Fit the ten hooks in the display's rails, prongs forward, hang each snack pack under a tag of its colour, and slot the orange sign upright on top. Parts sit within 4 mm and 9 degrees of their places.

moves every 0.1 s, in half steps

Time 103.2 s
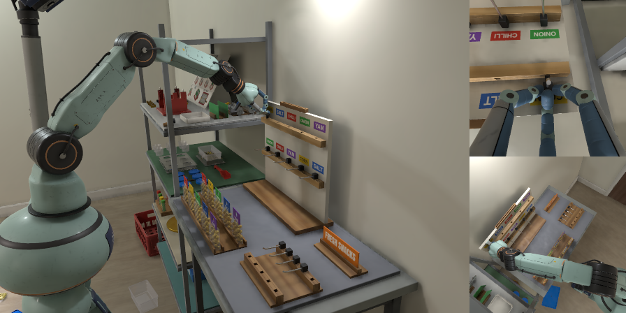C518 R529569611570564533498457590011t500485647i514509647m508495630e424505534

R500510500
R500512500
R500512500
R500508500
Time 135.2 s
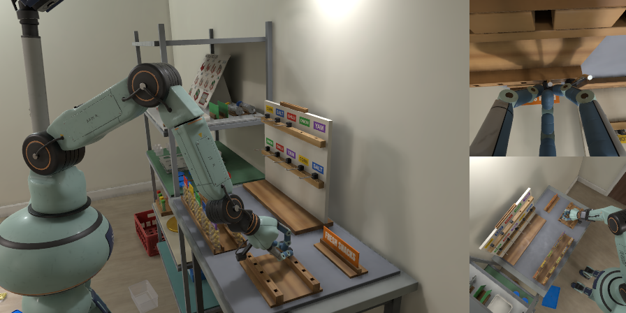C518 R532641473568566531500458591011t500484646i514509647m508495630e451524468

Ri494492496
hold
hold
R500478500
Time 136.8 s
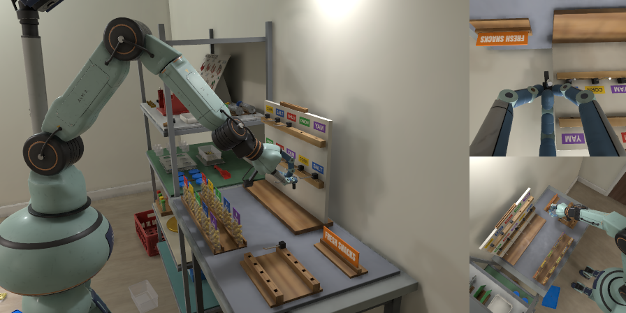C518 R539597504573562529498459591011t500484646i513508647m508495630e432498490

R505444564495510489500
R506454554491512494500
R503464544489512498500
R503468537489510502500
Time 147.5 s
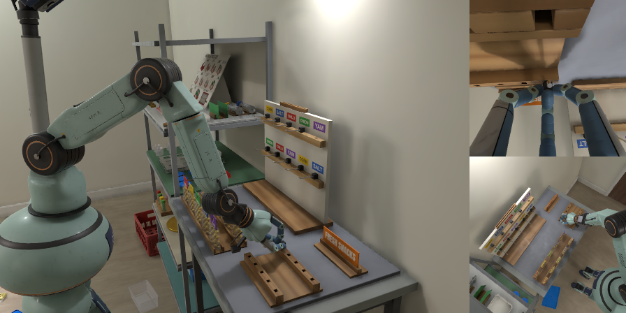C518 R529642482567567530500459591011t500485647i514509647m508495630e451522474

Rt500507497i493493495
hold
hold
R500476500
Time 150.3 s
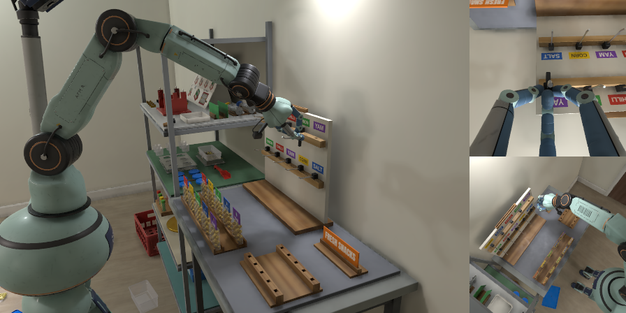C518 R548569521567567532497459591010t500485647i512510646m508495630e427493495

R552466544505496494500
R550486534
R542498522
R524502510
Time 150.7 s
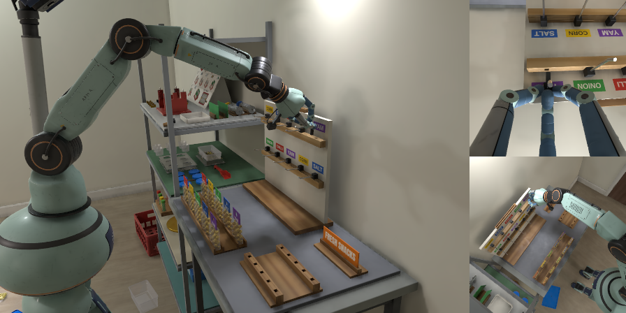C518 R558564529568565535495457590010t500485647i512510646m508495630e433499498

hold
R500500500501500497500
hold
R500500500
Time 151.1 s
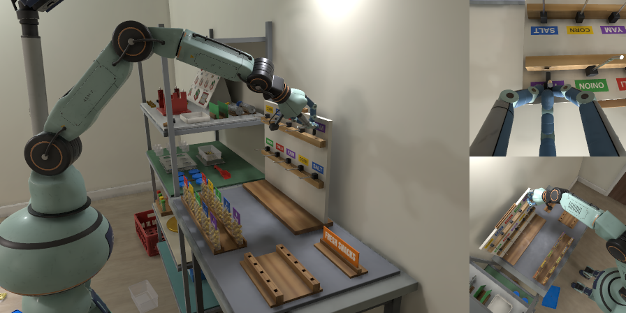C518 R559564529569564535494457590010t500485647i512510646m508495630e434500498

hold
R501502502497500499500
R505504504493502497500
R509506506493502497500
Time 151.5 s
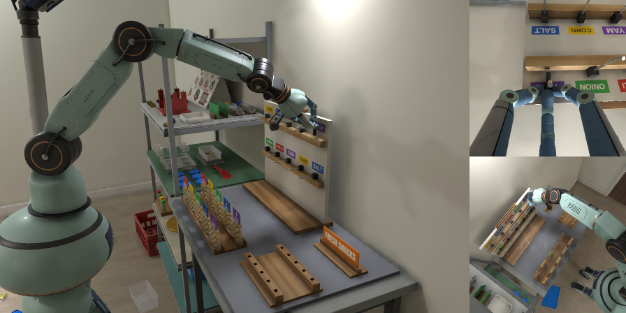C518 R560565529569564533494459591010t500485647i512510646m508495630e434500499

R506508505493502497500
R504510502
R501510502
R500512500
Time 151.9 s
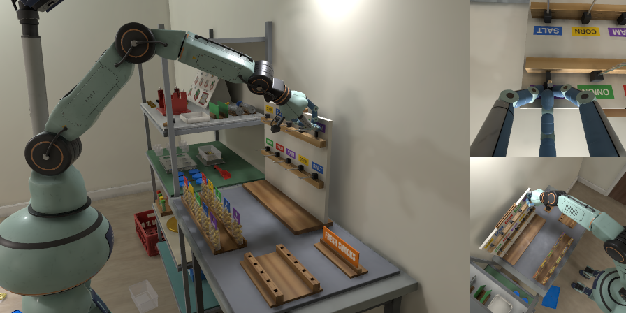C518 R561567530570564530495462592010t500485647i512510646m508495630e435501500

R500512500
R500512500
R500512500
R500512500
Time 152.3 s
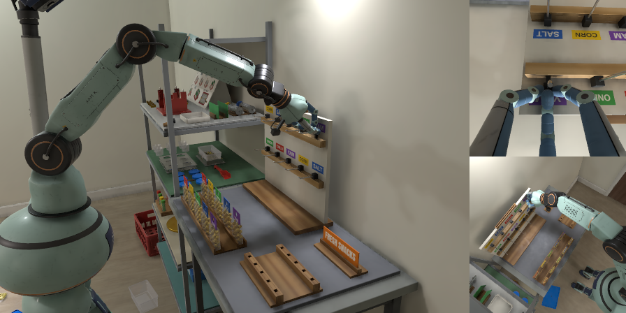C518 R561569530570564531495462592010t500485647i512510646m508495630e436501500

R500512500
R500512500
R500510500
R500506500
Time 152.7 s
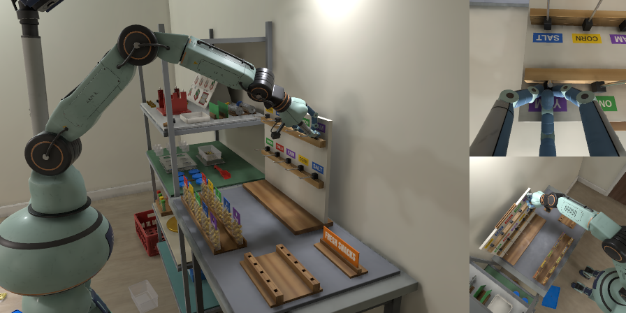C518 R561572530570564531495462592010t500485647i512510646m508495630e437502500

hold
hold
hold
Rt500488499i508504499
Rt500491497i507504499
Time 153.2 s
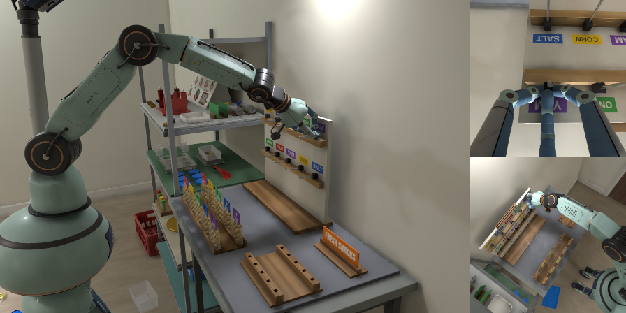C518 R561572530570564531495462592012t500483646i513510646m508495630e437502500

Rt500491497i507504499
Rt500495500i505503500
Rt500498502i502500501
Rt500500503i500499502
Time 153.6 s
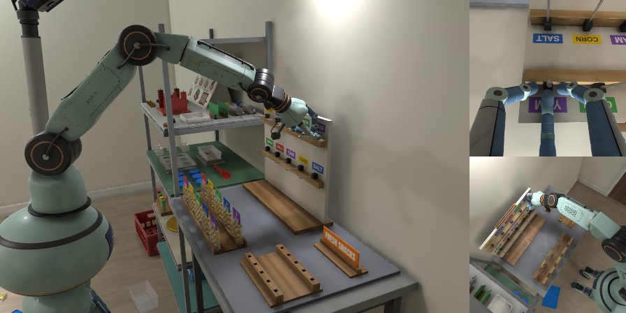C518 R561572530570564531495462592024t500474645i520514645m508495630e437502500

Ri499498501
Rt500502501
Rt500502500
Rt500504499
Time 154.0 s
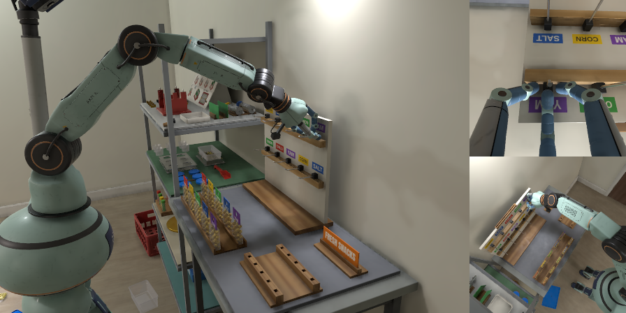C518 R561572530570564531495462592022t500476647i520512646m508495630e437502500

Rt500501499
Rt500499500
R497496499
R487482495
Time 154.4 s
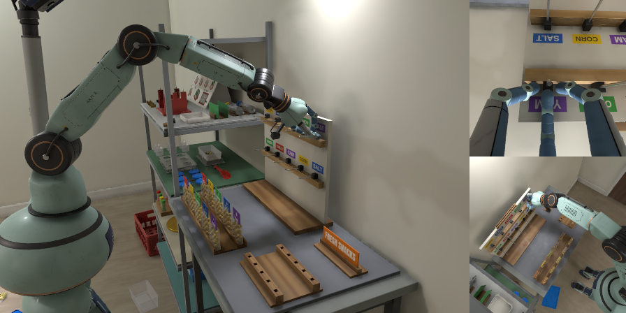C518 R560571530570564531495462592021t500476646i520512646m508495630e436502500

R472466488
R460468484
R450480481498500501500
R444498478494506502500
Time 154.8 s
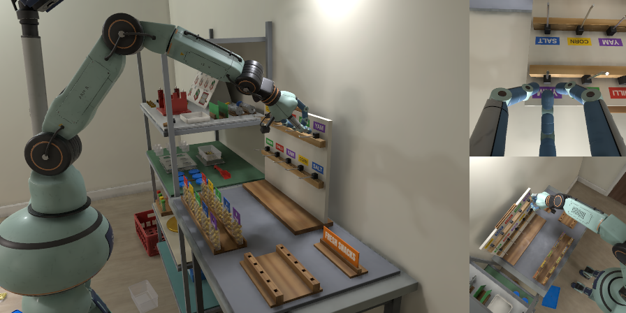C518 R551566526571564530495463593022t500476646i520512646m508495630e429495498

R437514475491512504500
R439524479487516502500
R448528480486518497500
R455528485490514490500
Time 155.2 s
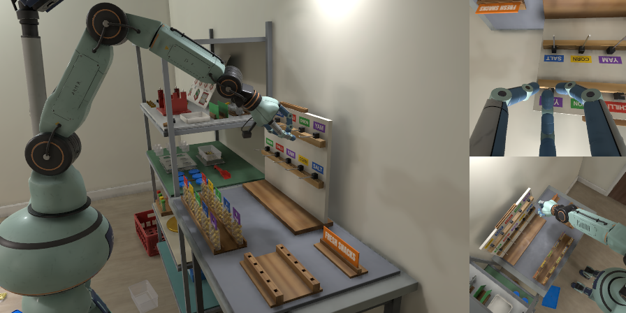C518 R539571521574565515506471595022t500476646i520512646m508495630e419489499

R460530484496510483500
R465528481500504483500
R467528484504498485500
R465532485509492484500
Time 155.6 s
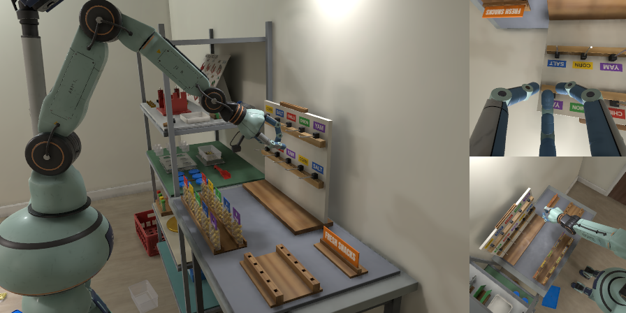C518 R531577518582555515504469595022t500476646i520512646m508495630e415486499

R455546480514486485500
R443562476519482489500
R437576475519484492500
R436584474514488493500
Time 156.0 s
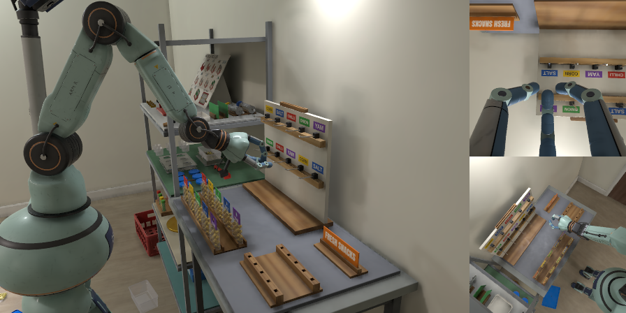C518 R519591513584546530490457590022t500476646i520512646m508495630e419488495

R437588473510494490500
R441584475508498490500
R445576477503500491500
R452562480503500493500
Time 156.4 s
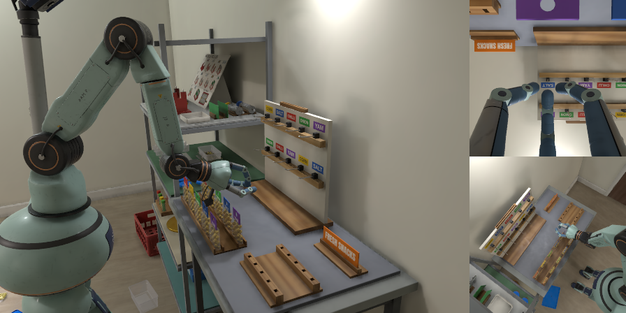C518 R506608508586539534486454588022t500476646i520512646m508495630e433498491

R460548484
R473530489
R487514495
hold
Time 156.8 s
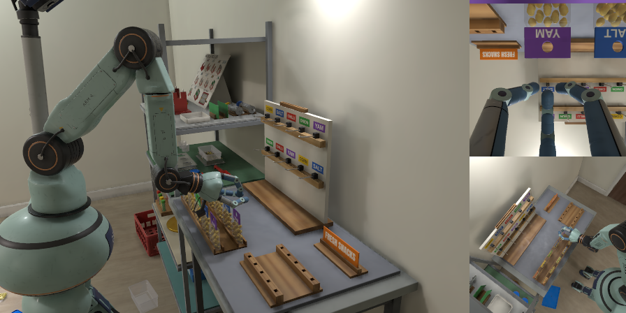C518 R502613506586538534485454587022t500476646i520512646m508495630e439504488

hold
hold
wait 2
B492500500
B478500500
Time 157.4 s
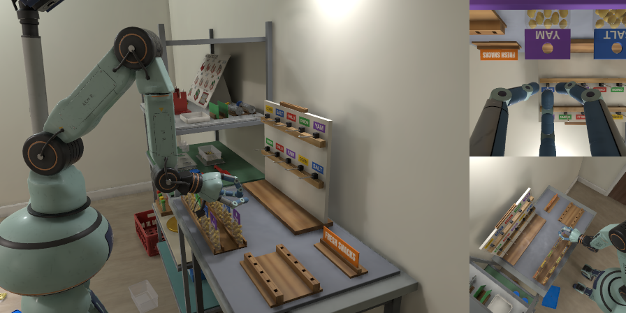C518 R501614506586538534486454588022t500476646i520512646m508495630e438504488

B462500499
R489494495501500497500 B451501499
B447501500
B454500500
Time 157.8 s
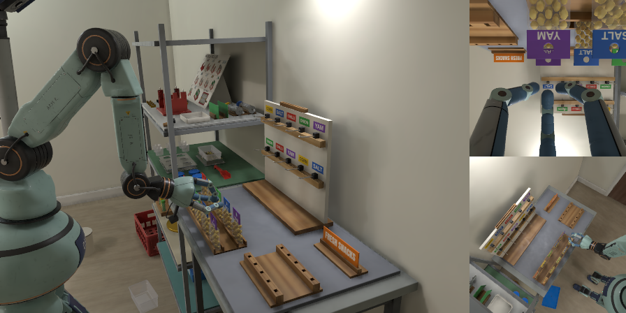C518 R480613498586537534485454587022t500476646i520512646m508495630e420504481

B465500499
B481500499
R505504504
hold
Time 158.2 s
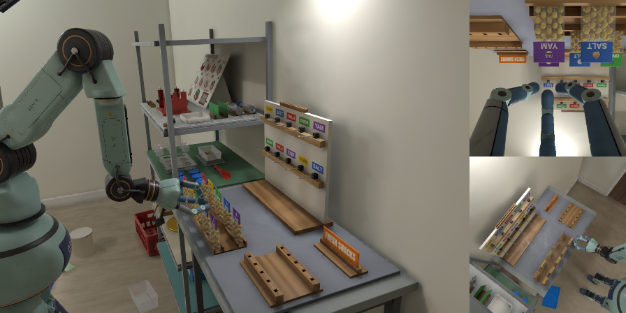C518 R473613495586537534485454587022t500476646i520512646m508495630e411504477

hold
hold
hold
hold
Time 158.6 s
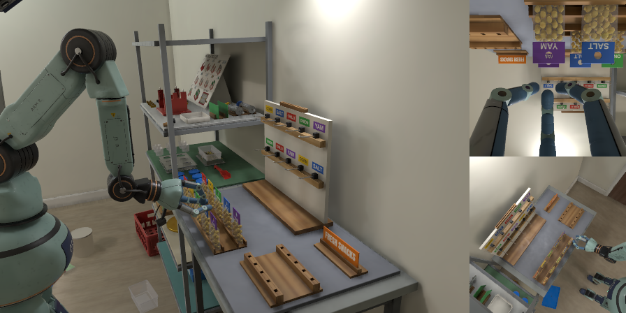C518 R474613495586537534485454587022t500476646i520512646m508495630e412504477

hold
hold
hold
Rt500497500i503501500m498501503
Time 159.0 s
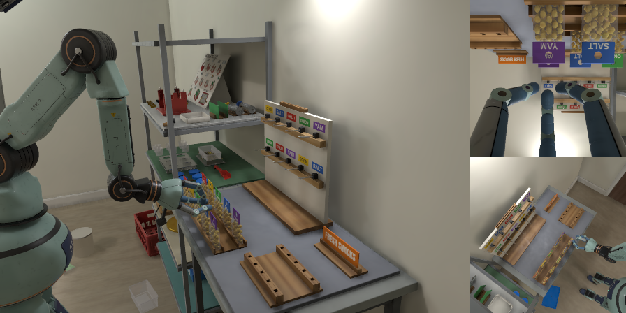C518 R474613495586537534485454587022t500476646i520512646m508495630e412504477

Rt500482501i511506501m487508511
Rt500482501i512506501m487508511
Rt500482500i512507501m486508510
Rt500489499i512507500m485509508
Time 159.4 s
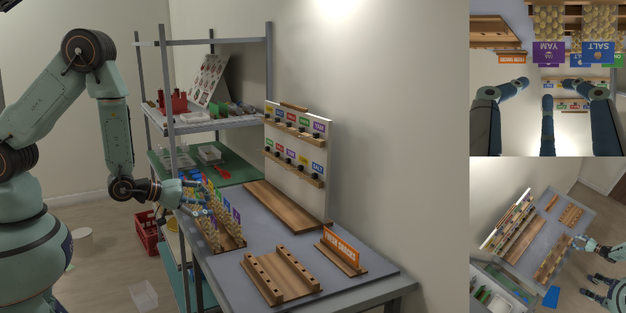C518 R474613495586537534485454587043t500455647i532518647m494504642e412504477

Ri511507499m485508506
Ri508505499m486508504
Rm487508503
Rm487508502
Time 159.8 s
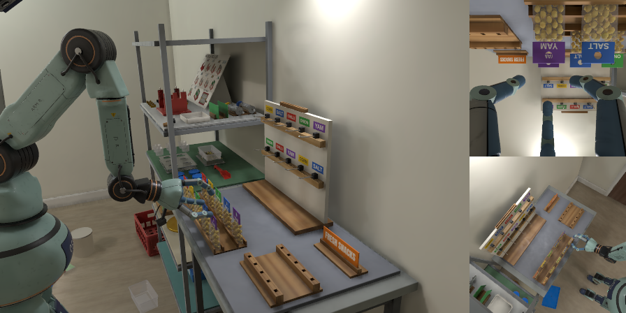C518 R474613495586537534485454587067t500451646i542524647m477513648e412504477

Rm487508501
Rm487507500
Rm487507500
Rm487507499
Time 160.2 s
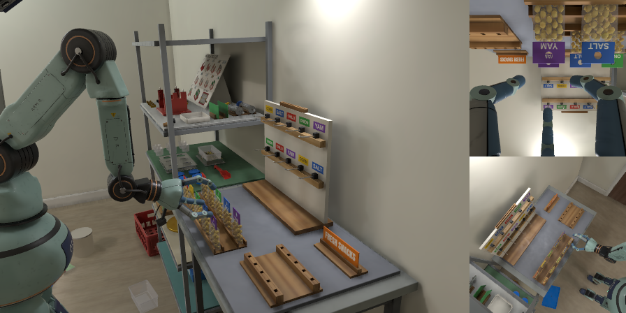C518 R474613495586537534485454587079t500451646i542524647m461522649e412504477

R500504500m487507499
R504520502m489507498
R506538505
R509554506
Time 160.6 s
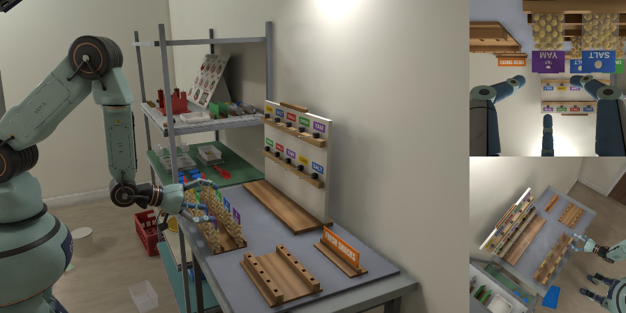C518 R475619496586537534485454587088t500451646i542524647m450529647e415508477

R509562506
R511562505
R509554503
R507544503
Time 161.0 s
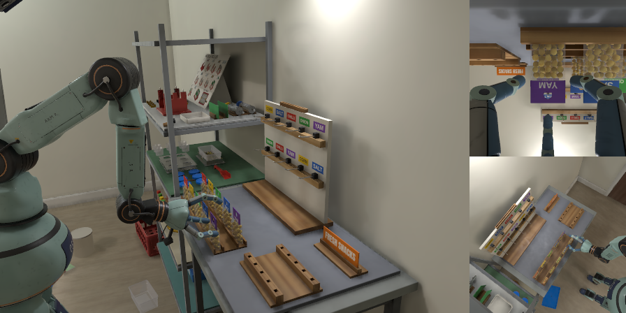C518 R477631497586537534485454587089t500451646i542524647m449530647e424521478

R504532502
R501518502
hold
hold
Rt500511500i491494500
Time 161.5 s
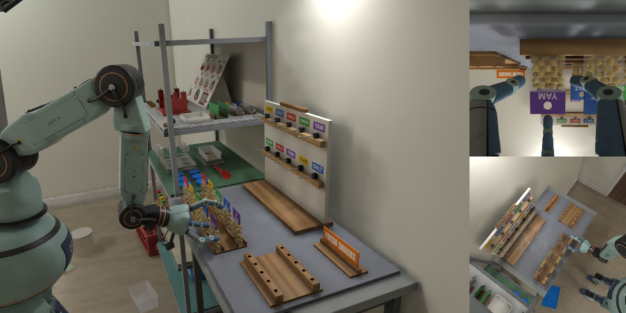C518 R478634497586537534485454587088t500451646i542524647m449530647e427525478

hold
hold
hold
Rt500503500i497499500
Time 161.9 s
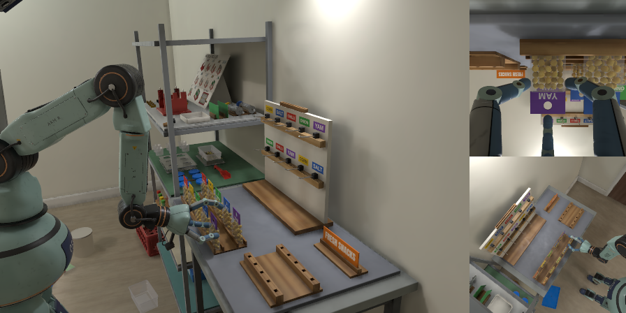C518 R478634497586537534485454587076t500461647i534520647m449530647e427525478

Rt500504500i495498500
Rt500505500i494497500
Rt500505499i494496499
Ri494494499
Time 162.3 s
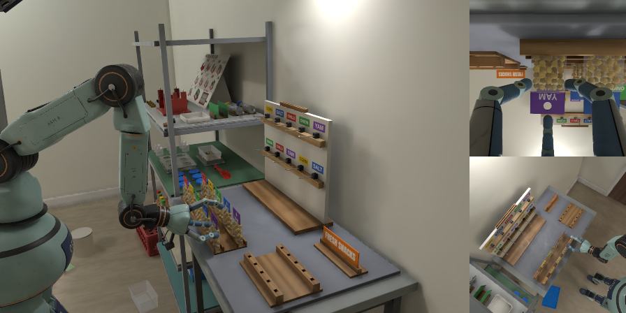C518 R478634497586537534485454587074t500463647i532521647m449530647e427525478

Ri495492498
hold
hold
R500478500
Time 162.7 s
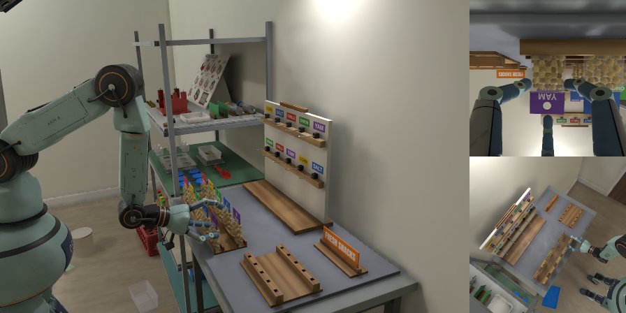C518 R478634497586537534485454587074t500462647i532519647m449530647e427525478

R500454500
R500434500
R501422502
R503420505
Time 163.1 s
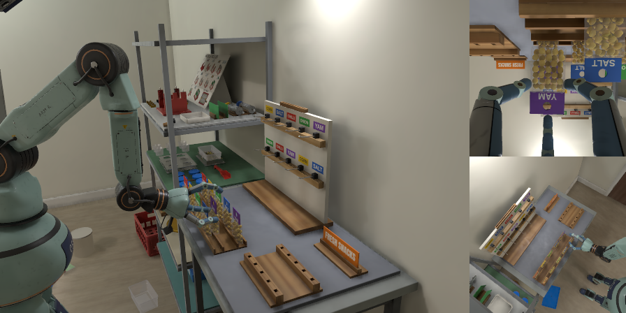C518 R478619497586537534485454587074t500462647i532519647m449530647e418512478

R507426510
R514434524
R524442542
R535450558
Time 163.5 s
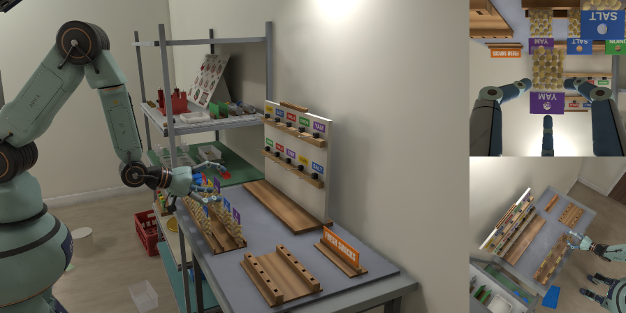C518 R482605504586537534486454588074t500462647i532519647m449530647e407499482

R543454573
R547466582
R551476589
R554490589
